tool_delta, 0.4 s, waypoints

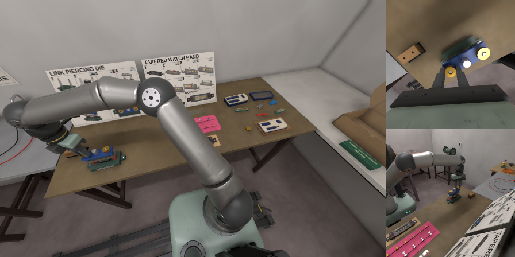R -451 476 246, 0 100 0, 98 0 -19, 27. Base. Camera 585, 0 79 62, 100 0 0

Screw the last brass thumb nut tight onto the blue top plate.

R500500501500500602474 B500501500
